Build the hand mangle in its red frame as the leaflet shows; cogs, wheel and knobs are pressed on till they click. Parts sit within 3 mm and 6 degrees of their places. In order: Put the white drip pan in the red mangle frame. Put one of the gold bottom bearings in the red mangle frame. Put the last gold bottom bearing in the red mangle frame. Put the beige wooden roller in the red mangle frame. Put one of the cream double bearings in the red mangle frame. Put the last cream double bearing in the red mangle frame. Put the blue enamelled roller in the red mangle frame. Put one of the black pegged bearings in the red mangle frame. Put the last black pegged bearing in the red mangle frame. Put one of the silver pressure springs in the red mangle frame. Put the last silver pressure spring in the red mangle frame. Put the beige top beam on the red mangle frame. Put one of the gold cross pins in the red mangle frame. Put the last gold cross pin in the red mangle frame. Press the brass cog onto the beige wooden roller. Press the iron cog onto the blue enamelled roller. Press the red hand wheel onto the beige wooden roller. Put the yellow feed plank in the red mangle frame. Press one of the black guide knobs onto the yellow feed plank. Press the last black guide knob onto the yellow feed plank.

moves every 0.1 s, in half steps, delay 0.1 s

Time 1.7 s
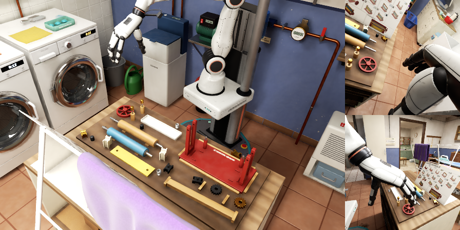C540 R449674566501600500423500436136t521485675i530648677m506649678r482650673l460647646e574610601

B497519500
R504498498 B494535500
B493546500
B492550500
B492547500
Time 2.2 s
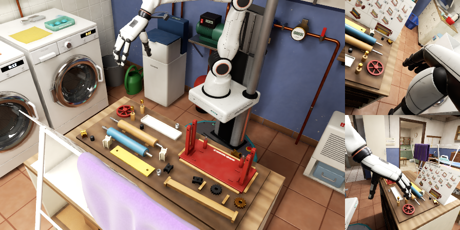C540 R462674556501600500423500436136t521485675i530648677m506649678r482650673l460647646e588610588

B494537500
B497522500
hold
hold
hold
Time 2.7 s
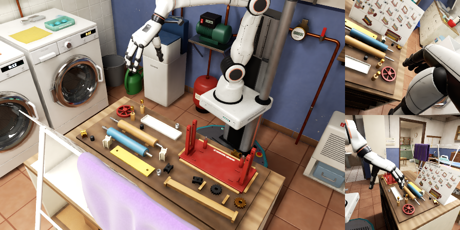C540 R472674547500600500423500436136t521484675i530648677m506649678r482650673l460647646e597610581

hold
hold
hold
hold
Rm500499500
Ri498500500m500483501r500491501l500499501
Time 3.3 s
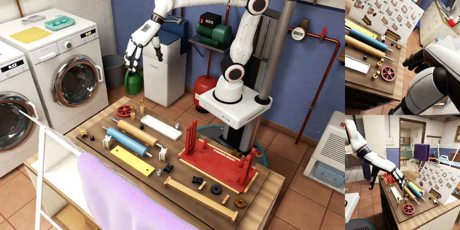C540 R472674547501600500423500436136t521485675i530648677m506649678r482650673l460647646e597610581

Ri495500500m500439481r500454496l502475509
Ri493500499m502420447r502415462l507432500
Ri494500499m503443438r503427433l510414462
Rm502479457r503464436l506444435
Rm501495483r501493468l501484447
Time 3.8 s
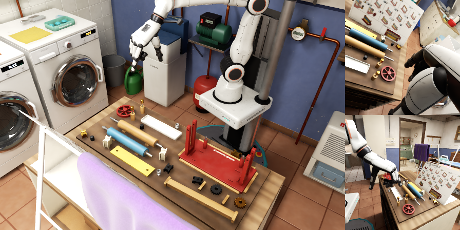C540 R472674547500600500423500436100t521484675i522648676m508563615r485557608l470554610e597610581

Rm501499491r501499492l500501480
Rr500501493l501500493
Rl501500495
Rr500500497l501500497
Rr500500499l500500499
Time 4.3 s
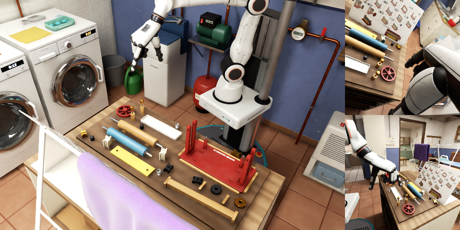C540 R472674547501600500423500436099t521484675i521648676m509562606r486557594l470555585e597610581

R503502497t500504501i500489502
R505510488500498500500t500509501i500483502
R508516478t500511501i500483501
R509518474500496500500t500513500i500487500
R509520471t500512500i500487500
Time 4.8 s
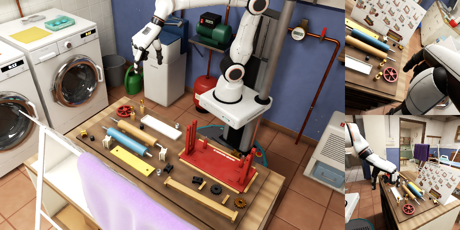C540 R473677543501600500424501435076t522498677i521627678m509562606r486557594l469555585e597610582

R512528465500496500500t500512500i500487500
R515534458499494502500t500513500i500487500
R517534453497494500500t500512500i500489500
R517534453498494499500t500511500i500495500
R517536453500494500500t500511500i500497500
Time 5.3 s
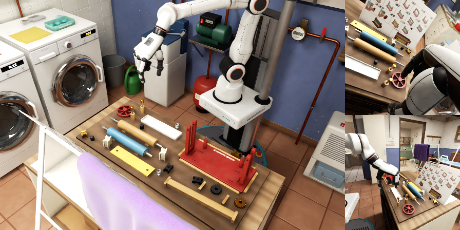C540 R477686532501600500428501431047t522517677i522609678m509562606r486557594l469555585e596610583

R517536453499496502500t500504500i500494500m500500499r500500499l501500499
R518536452497496500500t500499500i499500500r500500499l501500500
R516536451497494500500t500502500i500501500r500501500
R516538451499494502500t500512499i501491499m500500499r500500499l500501499
R517536453499494502500t499502500i501500500r500500499l500500499
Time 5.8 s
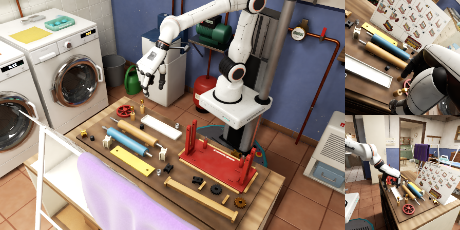C540 R481696518501600501431501428036t522526676i522604678m509562605r486557593l470555585e593609584

R518536452499494502500t499500500i500502500m500500501r500500501l501500500
R517536453497494500500t500497500i499505500r500500501l500500501
R517536453497494500500i499502500
R515534455497494500500
R515534455497494500500
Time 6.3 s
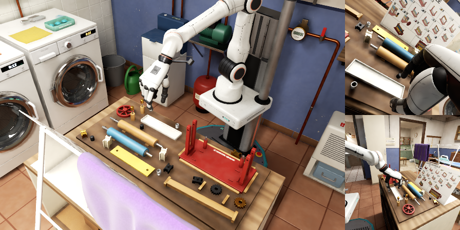C540 R485706505501600501435501424037t521526676i521607678m509562606r486557594l469556585e587609582

R514532459497496500500
R512524468499496502500
R510518477
R508516478497498500500
R507514480497498500500
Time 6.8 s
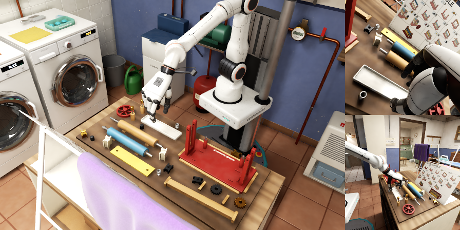C540 R488713497501600500438501422037t521526676i521607678m509562606r486557594l469556585e583609580

R505508488
hold
R500498503
hold
hold
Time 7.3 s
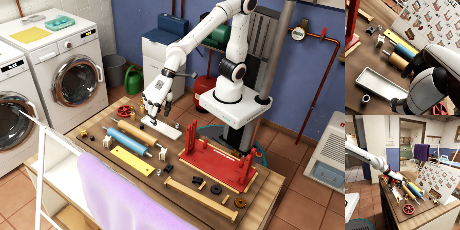C540 R489715495500600500438500421037t521526676i521607678m509562606r486557594l469556585e582609579

hold
R500498503
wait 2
R502510501
R502522501500498500500
R500530500
R499528502
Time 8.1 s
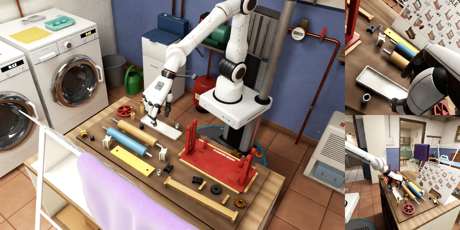C540 R489718495500600500439500421037t521526676i521607678m509562606r486557594l469556585e581609578

R499524502
R502522501
R502522501
R502520501
R499512502
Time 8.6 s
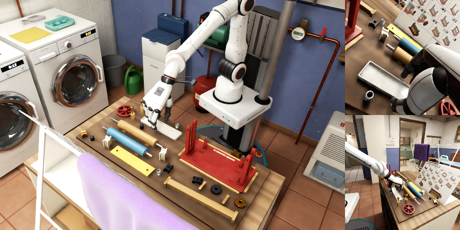C540 R489725495501600500439500421037t521526676i521607678m509562606r486557594l469556585e578609576

hold
hold
R502500501t500503500i500498500
Rt500505500i500496500
hold
Rt500505500i500496500
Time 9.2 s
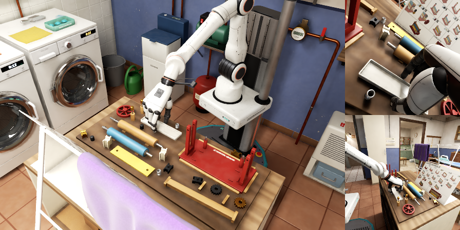C540 R489726495500600500439500421033t522529676i521605678m509562606r486557594l469556585e578609576

Ri500496500
Rt500504500i500495500
Rt500499500i500495500
Rt500503500i500497500m500500499l501500499
Rt500511498i501490498m500500496r500501496l501500497
Rt501518496i502484496m500499495r500500496l501501496
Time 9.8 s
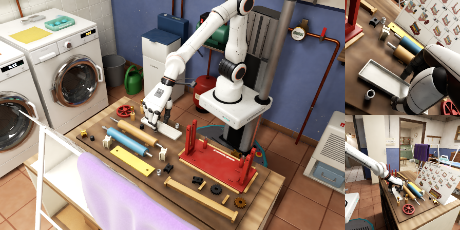C540 R489725495500600499439500421029t521531677i521600678m509562604r486557593l470556584e578609576

Rt501519496i502483496m500500495r500500496l501501496
Rt501519496i502482496m500500495r500500496l501501496
Rm500500495r500500496
Rm500500496r500501496l500501497
Rm500500496r500501496l500501497
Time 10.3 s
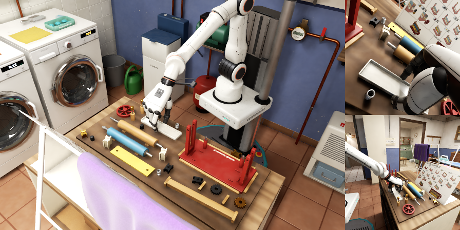C540 R489726495501600500439500421027t521532676i521599678m509561595r486558586l470557578e578609576

R500494500t502519496m500500496r499501496l500501497
R502472501m500501496r499501496l500501497
R506446500
R522424493m500502498r500502498l500501498
R543414487
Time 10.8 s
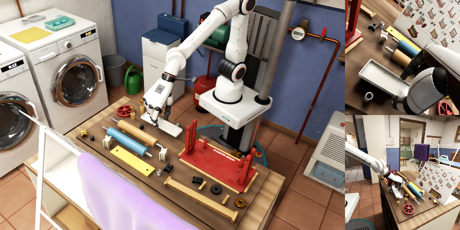C540 R491716494500600499439500421028t522532676i521600678m509563590r486559581l469559573e583609580

R567408478
R580410472r499502499
R588414463
R590416454
R590420445
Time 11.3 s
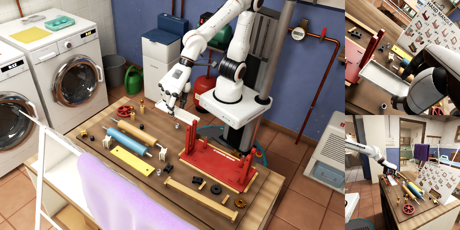C540 R512693485499600499439499421028t522532676i521599678m509564590r485561580l469560572e594611593

R588424438
R583432429
R579438418
R573450410
R568460400
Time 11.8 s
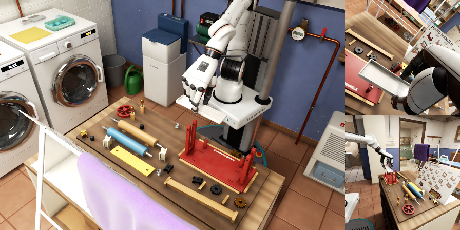C540 R533675465499600500439499421028t522532676i521600678m509564590r485561580l469560572e588610591

R555480400
R544500403
R534524415
R522544435
R512562455
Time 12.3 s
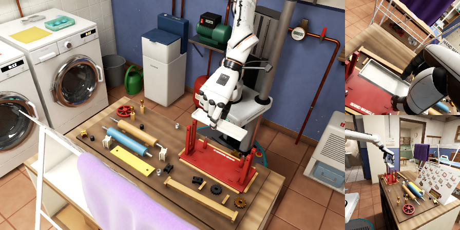C540 R544678441500600501439501421028t522532676i521600678m509564590r485561580l469560572e582609571

R506576471
R502594486
R500604497
R500608503
R499604504
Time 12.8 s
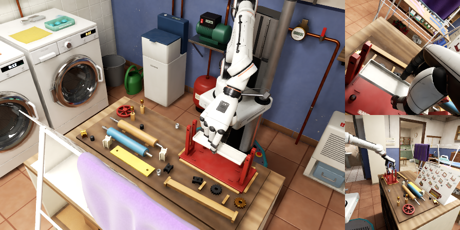C540 R546703436500600500439500421028t522532676i521600678m509564590r485561580l469560572e580611563

R499590504
R499568504
R499534504
R499510504
hold
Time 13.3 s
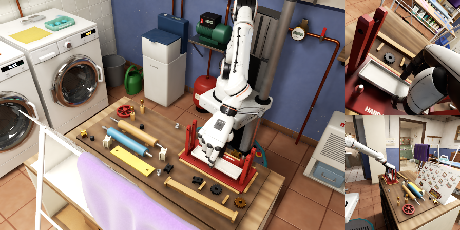C540 R546718436500600500439500421028t522532676i521600678m509564590r485561580l469560572e579612559

hold
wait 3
R499504502
R499508502501498498500
R497508503
R497502503
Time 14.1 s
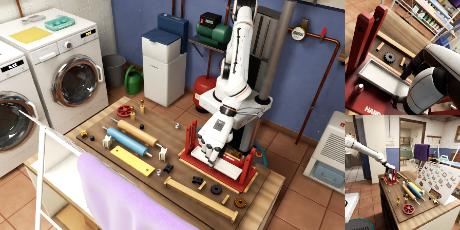C540 R545720436501600500440501420028t522532676i521600678m509564590r485561580l469560572e579612558

R500500503
hold
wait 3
R500500503
R500502503497500500500
R500506503
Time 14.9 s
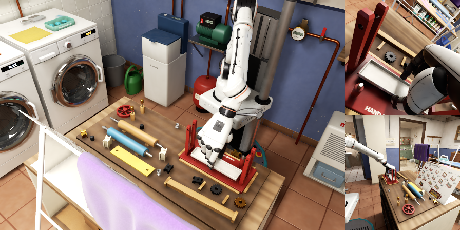C540 R545720436501600500440501420028t522532676i521600678m509564590r485561580l469560572e579612558

R499506502
R499504502
hold
hold
hold
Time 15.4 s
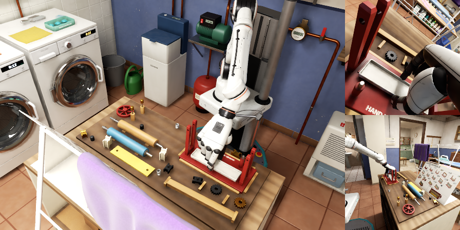C540 R545722436501600499440500420028t522532676i521600678m509564590r485561580l469560572e579612558

hold
R500498503t500514497i502487497
Rt500505499i501496499
Rt500499500i500501500
Ri500501500
Rt500498500i500501500
Rt500498500i500502500
Rt500495500i500505500m500499502r500499502l500499502
Ri500505500m500499508r500500505l500500504
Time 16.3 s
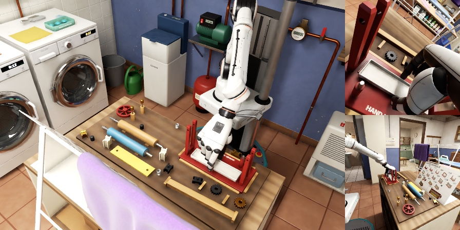C540 R545722436501600499440500420033t521529676i521603678m509564590r485561580l469560572e579612558

Rm500499508r500497508l500498505
Rm500500509r500499504l502497508
Rm499499508r501496506
Rr501497505l501498504
Rm500500503r500498504l500500502
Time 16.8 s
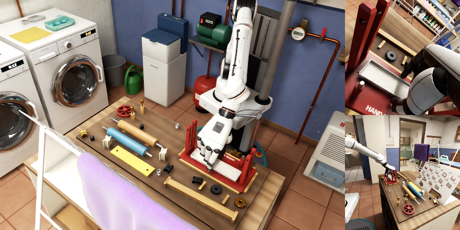C540 R545722436501600499440500420038t522525676i521608678m509562603r486557589l470556582e579612558

Rr500500502l500500502
R499492502r500501502
R499468502m500500501r500501502
R494442500
R477426496498502499500
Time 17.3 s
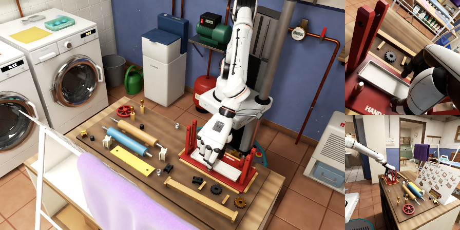C540 R545717436501600499440500420038t522525676i521608678m509562605r486557594l469556584e579611560

R455424490500504497500
R425430483498506496500
R398440478495508493500
R379456477494510492500
R371468481492510493500
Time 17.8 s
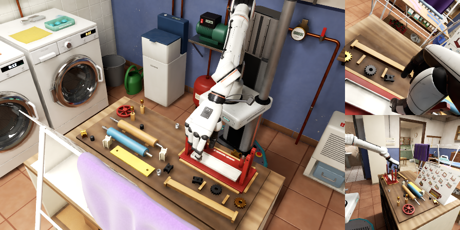C540 R527700432505600497436501424038t522525676i521608678m509562606r486557594l469556584e574613556

R369482489492512493500
R368488497490512494500
R370494504490512494500
R368498512490514494500
R371504521490514494500
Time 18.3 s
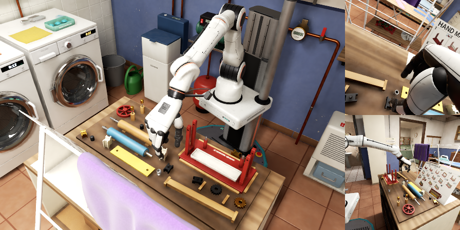C540 R491696429513599489428502430038t522525676i521608678m509562606r486557594l469556585e560619547

R371508526488512495500
R371512536488514495500
R377514544490514494500
R379516551490514494500
R379520560488514495500
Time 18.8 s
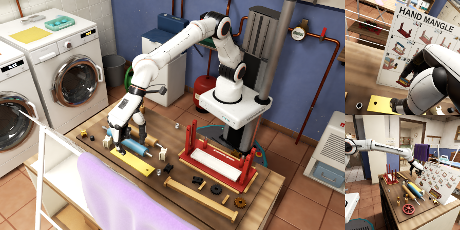C540 R457699437518596479421502439038t522525676i521608678m509562606r486557594l469556585e543627545

R386522568490514496500
R392524573490512496500
R397526580490512496500
R401526584490514496500
R406524588490514496500
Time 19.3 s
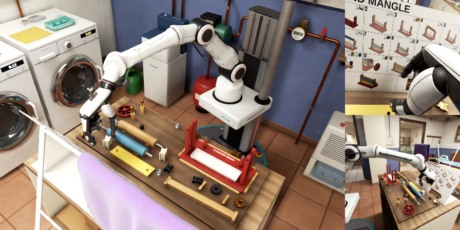C540 R427705456520593469415501448038t522525676i521608678m509562606r486557594l469556585e528635549

R410526591490512496500
R419528594490510496500
R427526590493510496500
R444520573494508498500
R461514554496506499500
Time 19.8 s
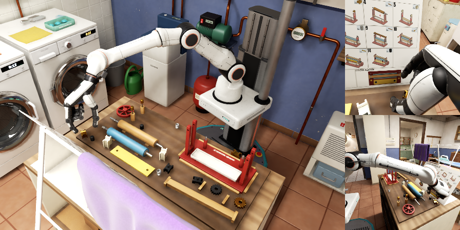C540 R405713480521589459410501456038t521525676i521608678m509562606r486557594l469556585e516644558

R481508528497504500500
R494502510
hold
hold
hold
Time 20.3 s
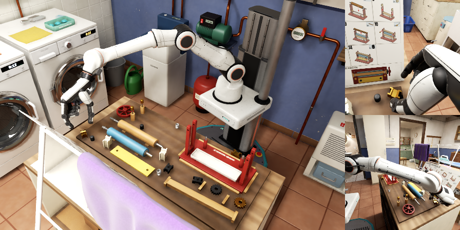C540 R401714485520588457409500458038t521525676i521608678m509562606r486557594l469556585e515645559

hold
R504496498
hold
hold
R503498500
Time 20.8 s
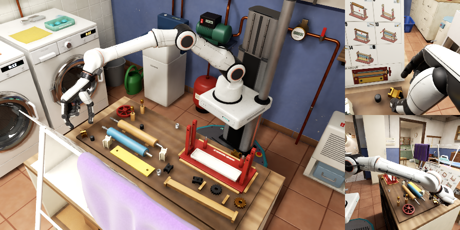C540 R401714484520588457409500458038t521525676i521608678m509562606r486557594l469556585e515645559

hold
Rt500503500i500498500
R502500501t500509500i500492500
R502502501t500512500i500489500
R502508501t500501500i500499500
R504510501t500505499i500494499m500500498r500500498l501500499
R504514501t500502500i500496500m499500500r499500500l501500500
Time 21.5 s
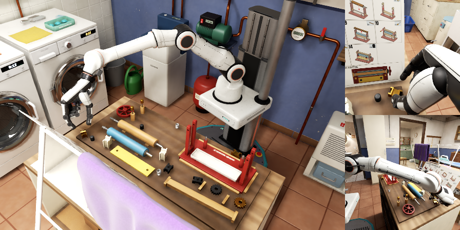C540 R401716484520588457409500458026t521534676i522600678m509562605r486557593l470556584e515645559

R502514501i500497500
R502512501t500502501i500498501m500500501r500500501
R502510501t500504499i500495499m500500499r500500499l500500499
R503506500500502500500t500501500i500499500m500500501r501500500l500500501
R503508500i499500500l500500501
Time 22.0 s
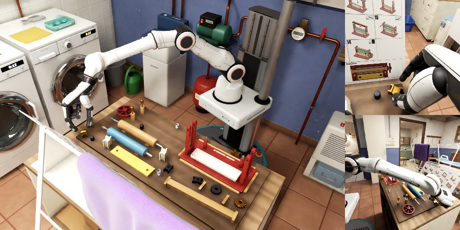C540 R401720485520588457409501459017t522539676i522594678m509561605r486557593l470556584e514646559

R503512500r500500501
R502520501m500501500
R502522501i500499500
R502520501
R502510501
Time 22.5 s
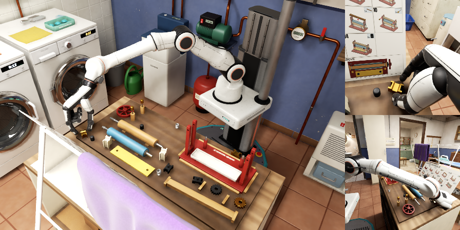C540 R401725484520588457409501459020t521538676i522596678m509562605r486557594l470556585e514647559

hold
R502498501
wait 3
Rt500505500i500494500
Rt500510500i501489500
Rt500502500i500497499r500500499l500500499
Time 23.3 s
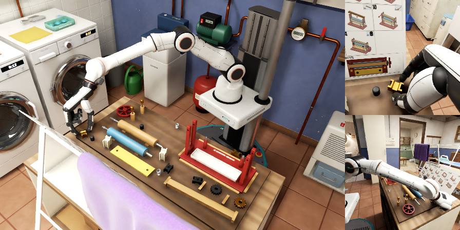C540 R401726485520588457409501459012t522543676i522590678m509562605r486557594l470556585e514647559

Rt500508498i501492497m500500497r500501497l501500497
Rt500499500i500496500m500500501r500501500l501500500
Rt500504499i500495499m500500499r499500500l501500500
Rt501511497i501490497m500500496r500500497l500501497
Rt501516495i502485495l501500496
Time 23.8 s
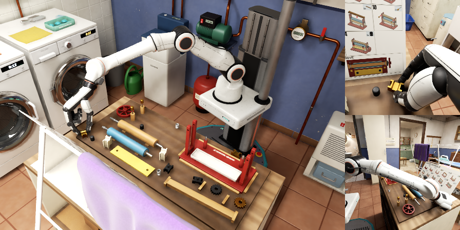C540 R401726485520588457409501459007t522545676i522585677m509562603r486557592l470556583e514647559

Rm500500495r500500496l501501496
Rm500500496r500500496l501501497
Rm500500496r500501496l501501497
Rm500500496r500501496l500501497
Rm500500496r500501496l500501497
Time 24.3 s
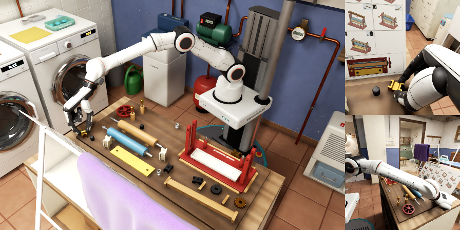C540 R401726485520588457409501459006t521546676i522585677m509563596r486558585l470558577e514647559

R504482501m500500496r499501496l500501497
R508456499m500500496r499501497l500501497
R525428495499506502500t502514496m500501496r499501497l500501497
R550414491500512500500
R576410486502518501500m500501498r500502499
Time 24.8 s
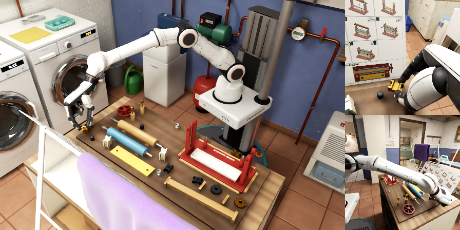C540 R406713483518588455407500463007t521546676i522585677m509564590r486559580l469559572e521638560

R591418484503522500500
R602428480501524498500
R609434478501524498500
R615436478501524498500
R609444478501524498500
